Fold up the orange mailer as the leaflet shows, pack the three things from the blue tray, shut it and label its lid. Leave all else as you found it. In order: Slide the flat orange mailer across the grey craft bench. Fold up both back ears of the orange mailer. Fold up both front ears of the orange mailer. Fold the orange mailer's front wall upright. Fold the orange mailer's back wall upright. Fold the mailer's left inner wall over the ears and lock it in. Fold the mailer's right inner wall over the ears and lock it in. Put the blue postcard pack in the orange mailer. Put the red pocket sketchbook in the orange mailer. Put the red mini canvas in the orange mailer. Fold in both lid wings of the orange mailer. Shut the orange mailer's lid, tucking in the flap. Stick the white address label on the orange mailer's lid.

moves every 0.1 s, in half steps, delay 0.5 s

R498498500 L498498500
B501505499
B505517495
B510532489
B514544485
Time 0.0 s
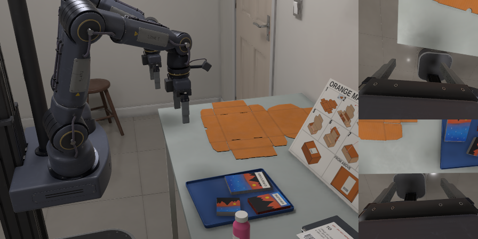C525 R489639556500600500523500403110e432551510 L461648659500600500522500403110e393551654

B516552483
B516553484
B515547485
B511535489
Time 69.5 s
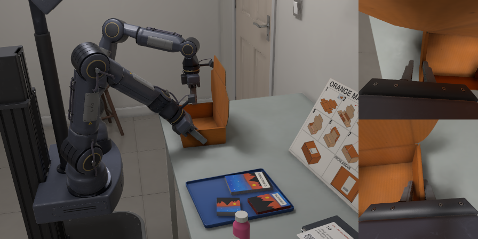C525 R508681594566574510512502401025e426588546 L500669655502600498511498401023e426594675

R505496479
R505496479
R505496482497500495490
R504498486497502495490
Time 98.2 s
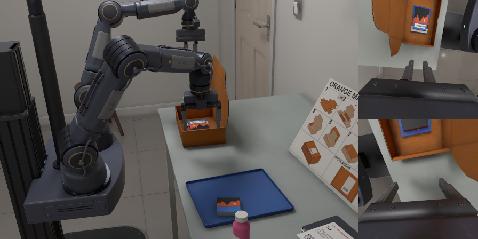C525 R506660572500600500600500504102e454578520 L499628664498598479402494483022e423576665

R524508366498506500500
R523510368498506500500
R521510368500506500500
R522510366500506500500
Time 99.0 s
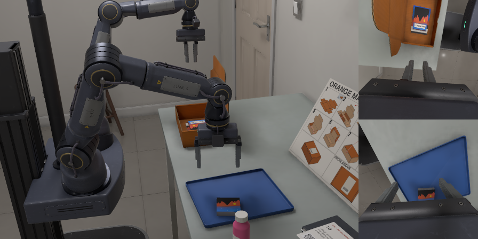C525 R515665519500600500600500495102e443578501 L499628664498598479402494483022e423576665

hold
hold
hold
R498498502
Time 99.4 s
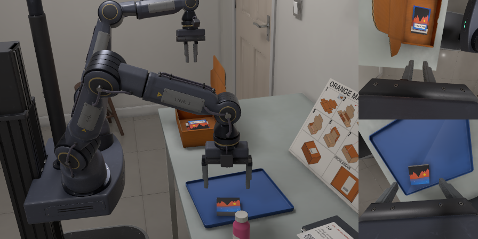C525 R519666494499600500600501491102e445581496 L499628664498598479402494483022e423576665

R498498504
hold
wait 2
R500528496500500498495
R501556490
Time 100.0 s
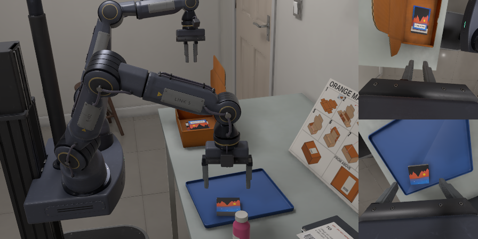C525 R519667494500600500600500491102e445581496 L499628664498598479402494483022e423576665

R499570490
R498564496500498500500
R498548500500498500495
R498530500
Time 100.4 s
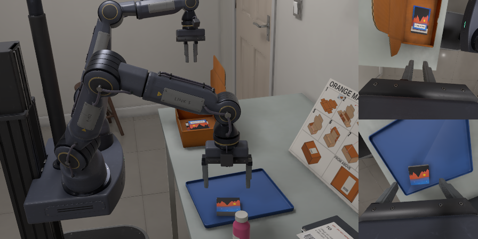C525 R519667495500600500600500491102e445581496 L499628664498598479402494483022e423576665

R498514500500500500495
R498504500
hold
hold
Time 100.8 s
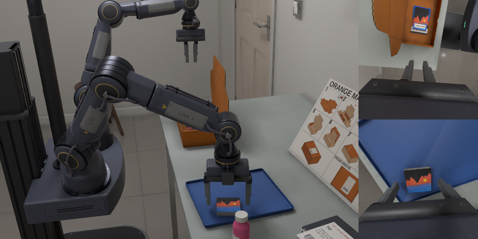C525 R519681493500600500600500492094e449584494 L499628664498598479402494483022e423576665

R500498500500500500495
hold
R498498500500500498495
hold
R498498502500500500495
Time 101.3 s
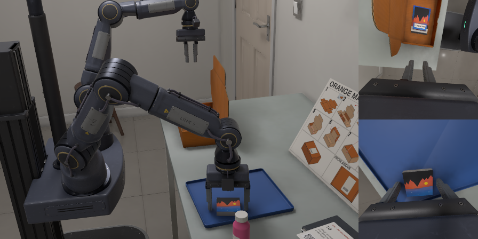C525 R519684493500600500600500492089e451586494 L499628664498598479402494483022e423576665

hold
R500498500500500500495
hold
R498498500500500500495
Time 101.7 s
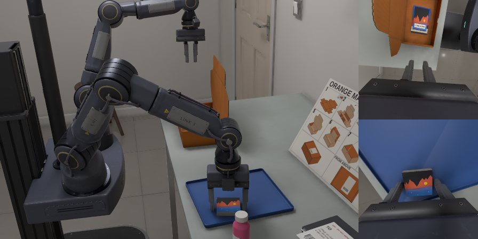C525 R519684493500600500600500492079e451586494 L499628664498598479402494483022e423576665

hold
R498500500500500500495
hold
R498474504
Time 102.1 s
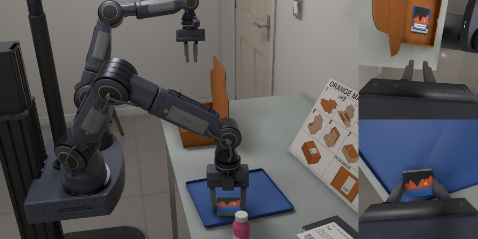C525 R519684493500600500600500492069e451586494 L499628664498598479402494483022e423576665

R497428512
R491410541
R483434581500498500500
R479464608500496500500
R478478618500494500500
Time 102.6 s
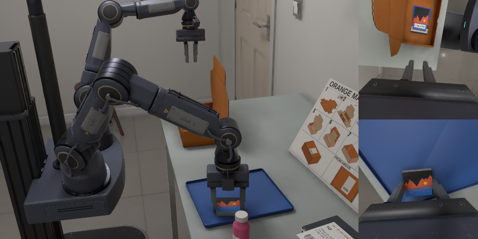C525 R519684493500600500600500492065e451586494 L499628664498598479402494483022e423576665

R476484620500494500500
R476486620500494500500
R478486622502496500500
R478484622502496500500e519500524
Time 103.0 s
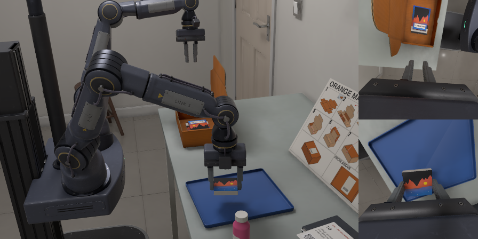C525 R518670502500600500600500492065e445580497 L499628664498598479402494483022e423576665

R476484620502494500500
R476484618500494500500
R478486620500494500500
R478484622
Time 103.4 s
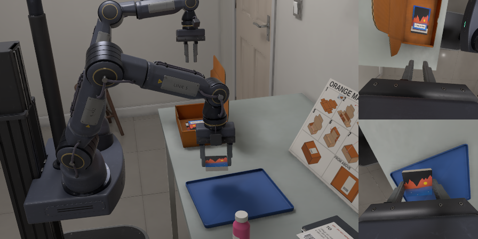C525 R513666527501600499600499497065e444577503 L499628664498598479402494483022e423576665

R480486621502496500500
R484490619502494500500
R488494623500494500500
R492498622500494500500
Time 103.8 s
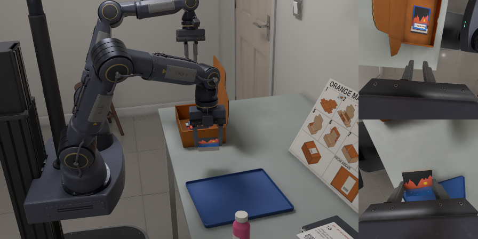C525 R509663552500600500600500500065e448577510 L499628664498598479402494483022e423576665

R494500622502494500500
R496500620502494498500
R497510616500494498500
R496528608500494500500
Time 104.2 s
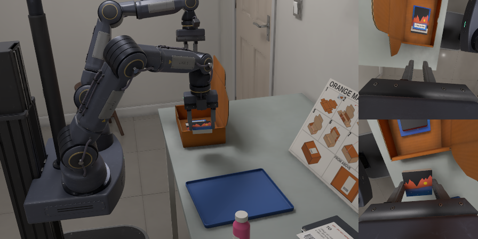C525 R505661575500600500600500503065e456579522 L499628664498598479402495483022e423576665

R497552578
R498570536502498498500
R499570508
R500548498
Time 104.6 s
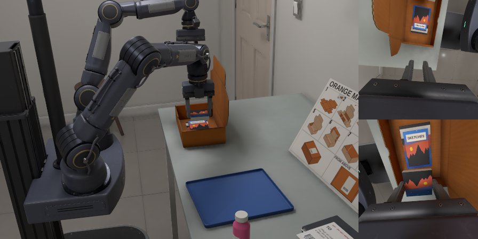C525 R504660604500600500600500508065e463584539 L499628664498598479402494483022e423576665

R498524498
R498508498
R498500496
hold
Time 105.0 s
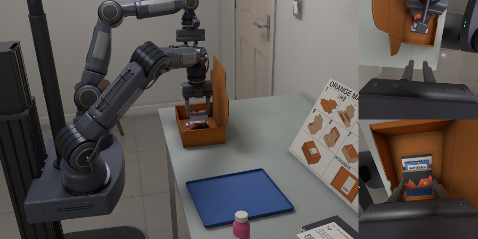C525 R503671621500600499599500511065e468592554 L499628664498598479402494483022e423576665

hold
hold
hold
R498498496
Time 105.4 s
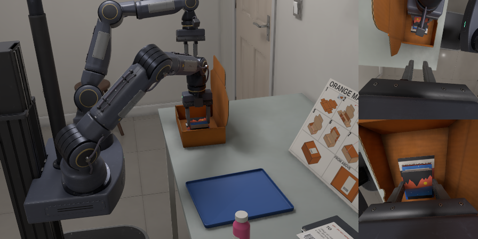C525 R503678621500600500599499511065e469594555 L499628664498598479402494483022e423576665

hold
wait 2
R500500498500500500518 L498498498500500500518
hold
hold
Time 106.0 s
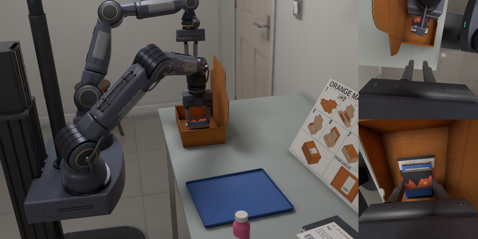C525 R503678621500600500599500511065e469594554 L499628664498598479402494483022e423576665

hold
hold
hold
R498472496
R499424494502500500500
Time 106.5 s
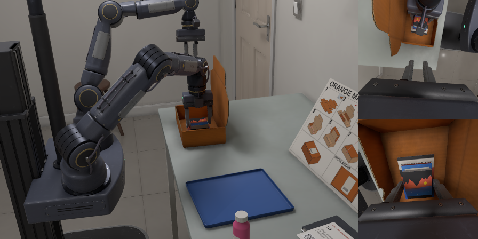C525 R503678621500600500599500511080e469594554 L499628664498598479402494483023e423576665

R503400476510500503500
R508408445524500505500
R516428415534500506500 L521500496
R517442403539502509500 L559502495
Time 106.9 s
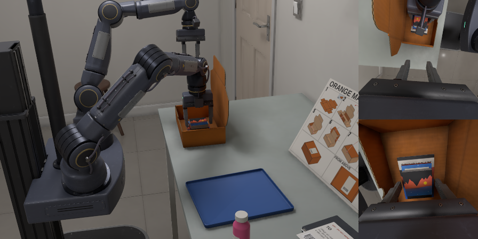C525 R503678621500600500599500511083e469594554 L499628664498598479402494483040e423576665

R517450401539502509500 L587504494
R517452401539500509500 L595506493
R516448399541500509500 L571504492
R518448399541502509500 L533502494
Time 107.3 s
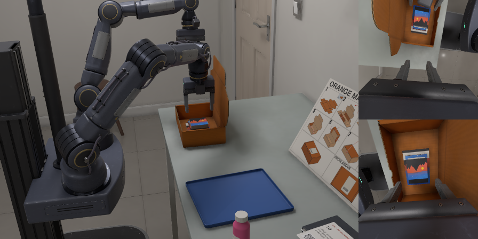C525 R505659613498599511599500511083e466587544 L500628664498598478402494483040e423576665

R527448404540502507500e477516417
R543456420538500506500 L498498500
R568470451528500505500
R595490493514500504500
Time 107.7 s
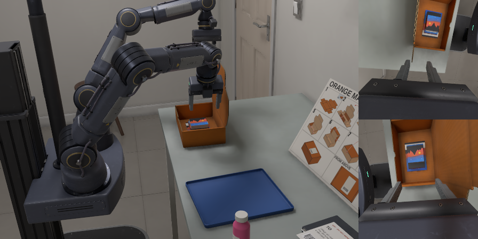C525 R509649593493592539599503511083e460582517 L518629663498598478402494483040e440584664

R584502520
R542506519
hold
hold
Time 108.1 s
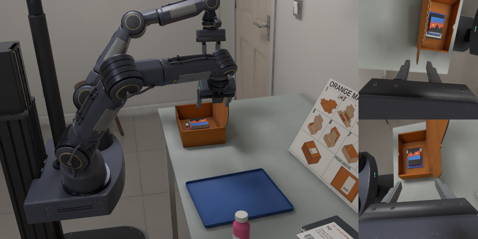C525 R517639574489577563599505511083e454585499 L520629662498598479402494483040e445587663

hold
hold
hold
hold
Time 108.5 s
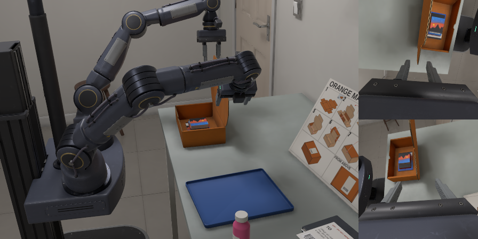C525 R530638576488574566599506512083e466594503 L520630663498598479402494483040e445587663

R498498502
hold
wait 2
R494514513502500500495 L496516496
R493528525 L497536494500502498500
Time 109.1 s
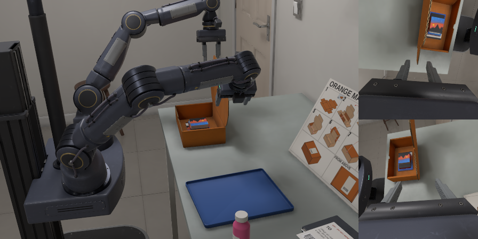C525 R530639576488574566599505511083e466594503 L520630662498598479402494483040e445587663

R492534531500498498500 L495546491
R492532533 L495546491500502498500
R492532531500498498495 L497542492500502498500
R493532529 L497540492500502498500
R494520517500500498495 L497526494
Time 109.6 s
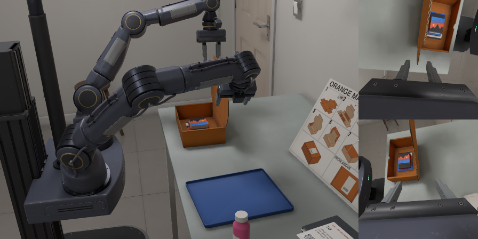C525 R530639577488574566599505511083e467594503 L520631662498598479402494483040e444586664

R495506506
R498498500500500500495
R500498500500500500500
R498498500500500500495
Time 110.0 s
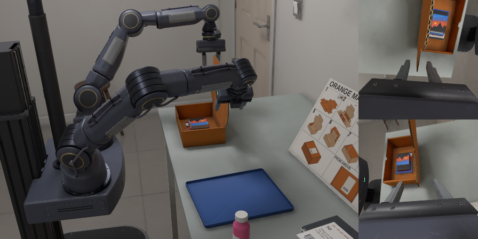C525 R529647584488574566599505513073e469595505 L519641661499598479401496485040e442585665

hold
R498498498500500500460 L498500500500500500460
R500498500500500500460
R498498500500500500460
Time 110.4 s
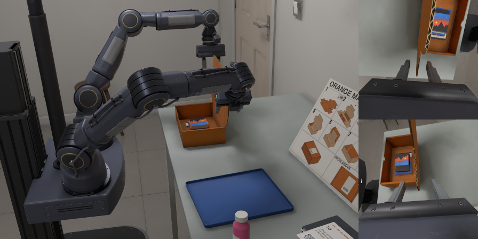C525 R528650587488574566599504513063e470596505 L519644660499598479401496485040e441585665

R498498500500500500470
hold
hold
hold
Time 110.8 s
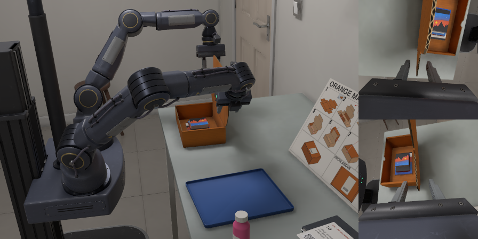C525 R528650587488574566599504513045e470596505 L519644660499598479401496485040e441585665

hold
hold
hold
R496498500500504498500 L496498498500498498500
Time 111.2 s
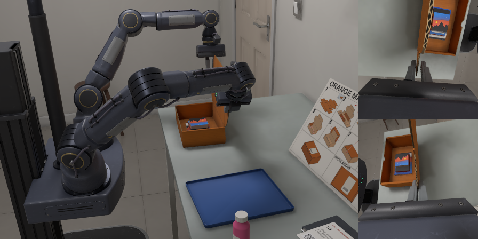C525 R528650587488574566599504513002e470596505 L519644660499598479401496485005e441585665

R490498501500522496500 L490498497502480496500
R482498500500540496500 L485498494502460496500
R476498501501550494500 L481498492502450496500
R476500501501552494500 L479498492501448494500
R477500503498552496500 L479500490501448494500
R479500506498552496500 L481500490500448496500
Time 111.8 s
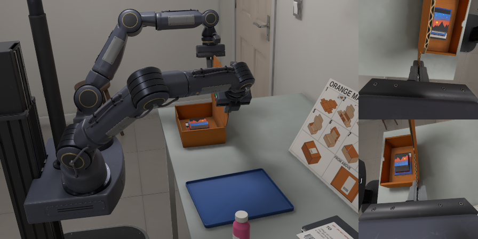C525 R528650587491574566599503510002e469595505 L519644660500598479401497483002e441585665

R479502508498552496500 L483500488500450496500
R479502508501552494500 L483500488501450494500
R481502508500548496500 L485500488499452494500
R485502508500542496500 L487500488498456496500
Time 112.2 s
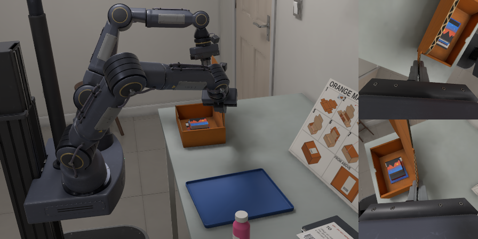C525 R524650587514574566598500479002e456585502 L516644659510598481411500454002e432579664

R487502509502540496500e461472560 L489500489498460496500
R487502509502536496500e465478562 L491500489498464496500
R487502511502536498500e464480570 L491500489498464496500
R489504511502538498500e461484580 L491500489498462496500
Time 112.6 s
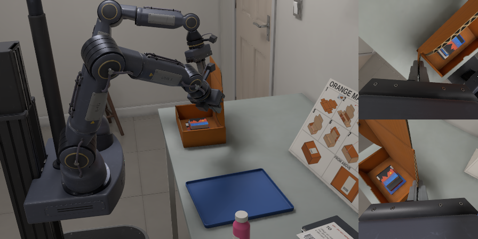C525 R520650588541572556582497443002e442575508 L512644657520597487434503425002e423575662

R488504513502542498500e460488588 L491500489496460496500
R488504513504544496500e457494594 L491500487496458496500
R490504515504548496500e458502600 L492500485494454495500
R492504513504546496500 L494500485495454493500
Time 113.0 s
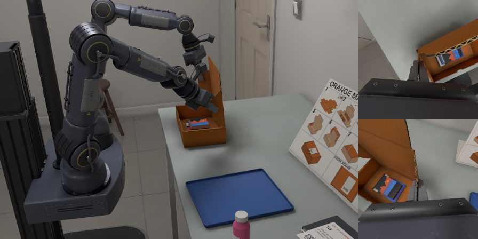C525 R518650590559569541560496420002e433569520 L510645654527596493462504408002e418572660

R493502511504538496500 L495500487496462496500
R493504505503526494500 L495500491497476494500
R492506501501512488500e470510549 L489504495499490488500
R490510497502500482500e450518565 L482508496502500482500
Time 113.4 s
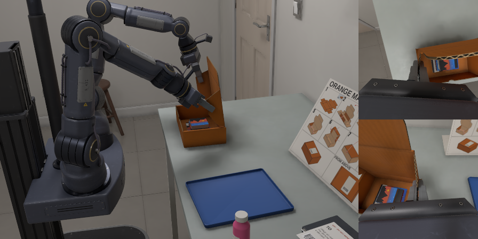C525 R515650592571566523533498406002e424566538 L509645652531595500491503400002e415571658

R488510497501496478500e436528583 L480508498504504480500
R487512494500498480500e445532576 L482510498504504480500
R487512494500502480500e473522545 L482510498502502480500
R487514494500502480500e507506513 L482512496502500480500
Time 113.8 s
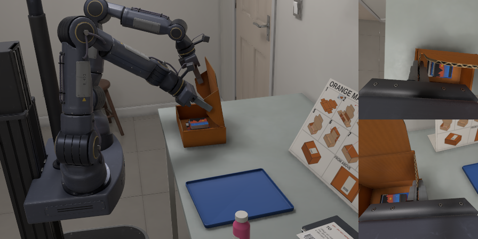C525 R514651595577563508509501400002e417567553 L508646650535593505514500401002e413570657

R489512495502500480500e522502505 L484512496502500480500
R489516495503500476500e531504510 L482514498503500476500
R489516495503502474500e536512522 L480516498503498474500
R488516497503502474500e537516528 L480516496503498476500
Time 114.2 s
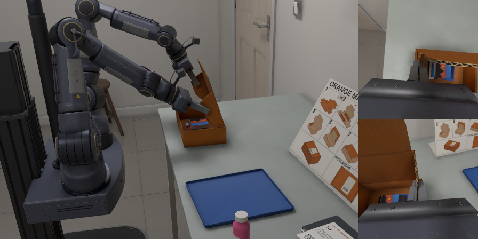C525 R512653594585552510512500401002e406572567 L505648650547588506512500401002e405569658

R492510497 L486510496502500486500
hold
hold
R498500496500500500500
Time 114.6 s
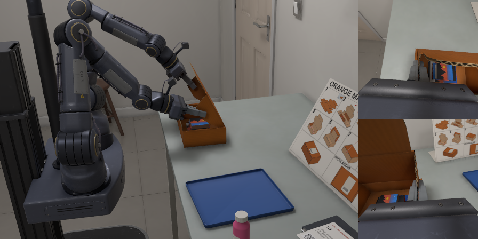C525 R509655594592537511512500401002e409573569 L502650650561579507511500401002e397569660

hold
L498498496500500500540
R498500498500502500500 L498498496500500500540
L498498498500500500540
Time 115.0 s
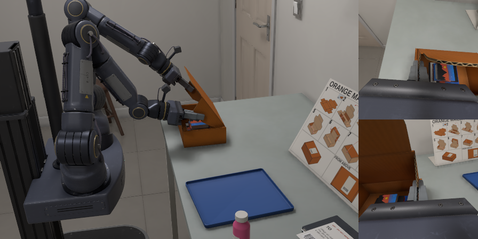C525 R508658594596526512512500401002e414575573 L499653649570571509512500401002e394569660

L498498498500500500540
L498498498500500500540
L498498498500500500540
hold
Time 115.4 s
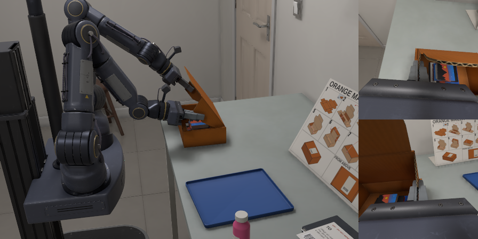C525 R508658594596526512512500401002e414575572 L499653649570571509512501401002e394569660

hold
hold
hold
L492490497
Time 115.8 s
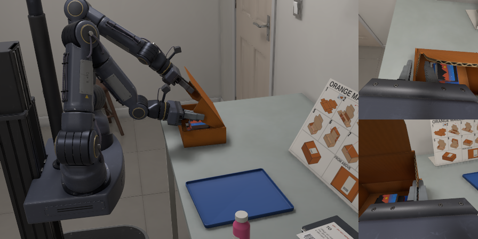C525 R508658594596526512512500401002e414575573 L499653649570571508512500401037e394569660

L462456494502502504500
L433422490507506511500
L427416490513518524500
L435424484520532535500
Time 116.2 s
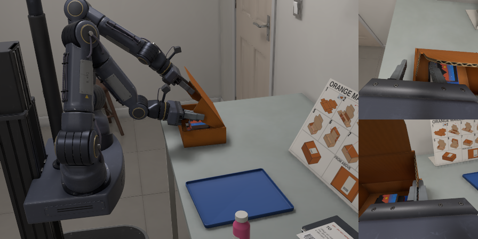C525 R508658594596526512512500401002e414575573 L499653649570571508512500401056e394569660

L454438477522542539500
L471444471524546537500
L497456459525550529500
L516468451524552523500
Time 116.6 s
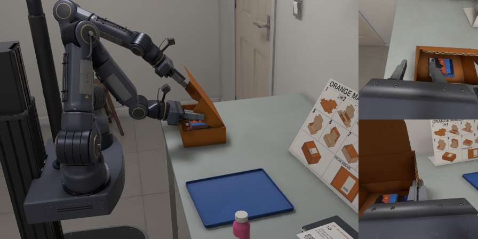C525 R508658594596526512512500401002e414575573 L492644649568573509510503401056e383572662

L524474446522554519500
L524472446522554519500
L524472448522552517500
L528474449520554516500
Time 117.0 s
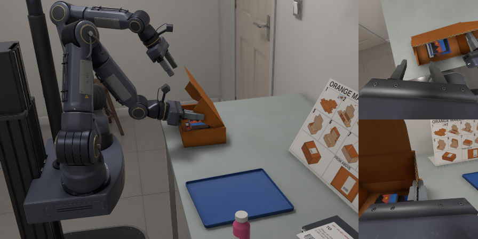C525 R508658594596526512512500401002e414575573 L482629644548588505476518405056e378574665

L543480445518556520500
L557486440514556522500
L568490437509554523500
L569498442507552523500
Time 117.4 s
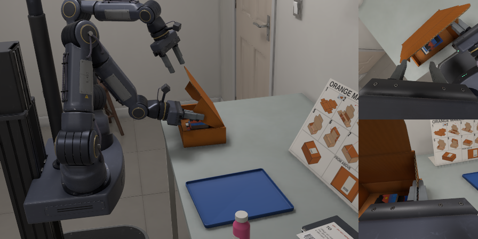C525 R508658594596526512512500401002e414575573 L486624634538593503443526422056e391570661

L564528451508544519500
L549552463507534513500
R500500498 L512552479504518502500e520504484
L481538492501506492500
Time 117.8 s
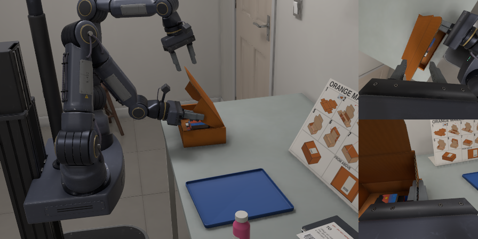C525 R508658594596526512512500401002e414575573 L495620623525597502414523455056e409568653

L472536495499500488500
L478548497501500492500
L486556498500500498500
L492560499499498506500
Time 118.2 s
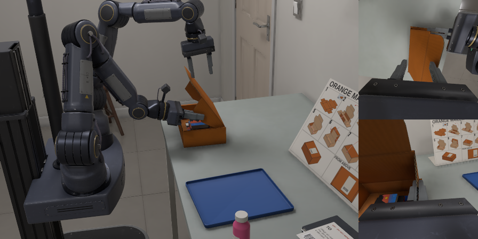C525 R508658594596526512512500401002e414575573 L509627612511599502401511487056e430572642

L498552500498498518500
L500544500497500528500
L502534500497500526500
L500522500498500518500
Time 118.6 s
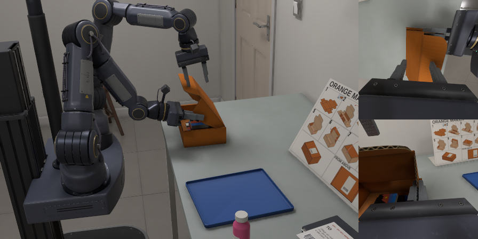C525 R508658594596525512512500401002e414576574 L504633611516599502402516488056e425570644

L500512500
L500506502500498502500
hold
hold
